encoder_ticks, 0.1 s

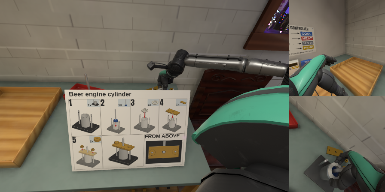R joints 63 94 -73 107 61 -56 58, 441 -504 127, -9 5 -99, 83 -55 -10, 50, tips 16 13 125, 23 77 126, 6 78 125, -10 43 56, -22 42 51. L joints -9 10 12 137 20 -50 36, 485 249 204, 61 -41 -67, -78 -48 -41, 96, tips 15 12 123, 21 -106 124, 4 -106 125, -13 -107 122, -28 -104 102. Torso joints 273. Base. Head -41 37. Camera 107 -57 555, 54 -53 -66, -65 -75 6
2768,3118,1222,3264,2737,1406,2710,50,16,13,125,23,77,126,6,78,125,-10,43,56,-22,42,51,1941,2160,2187,3603,2272,1479,2454,96,15,12,123,21,-106,124,4,-106,125,-13,-107,122,-28,-104,102,273,0,0,2048,1580,2468

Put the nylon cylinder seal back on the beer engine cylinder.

2764,3112,1219,3254,2739,1412,2706,35,15,27,123,23,71,125,6,72,124,-10,43,56,-21,42,51,1943,2159,2185,3602,2270,1478,2454,96,15,12,123,21,-106,124,4,-106,125,-13,-107,122,-28,-104,102,273,0,0,2048,1580,2468
